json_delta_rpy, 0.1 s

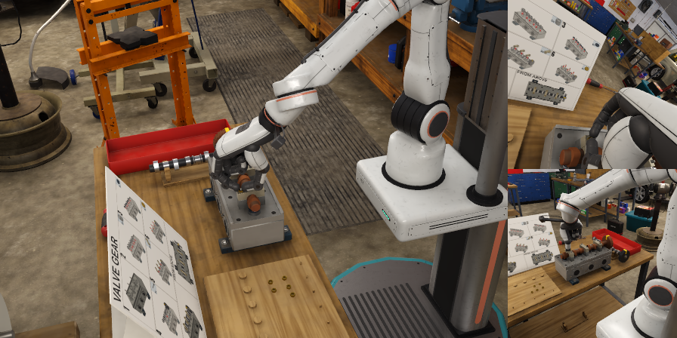R 560 85 152, -2 -1 -100, 88 -48 -1, 0, tips 24 54 154, 26 78 157, 10 64 89, -14 61 79, -31 59 72. Base. Camera 758 1172 958, -17 -81 -56, -97 24 -5

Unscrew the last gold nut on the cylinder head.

{"arm": {"position": {"x": 0.6, "y": 0.1, "z": 0.0}, "rotation": {"roll": 0.0, "pitch": 0.0, "yaw": 6.1}}}
